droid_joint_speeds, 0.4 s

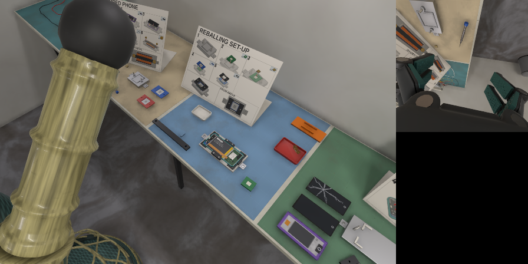R joints 134 6 40 100 -27 -11 -17, 785 198 190, 34 58 -74, -86 51 0, 112. Torso joints 548. Base. Camera 218 -550 856, 52 26 -81, 44 -90 -1

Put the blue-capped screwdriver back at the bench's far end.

done
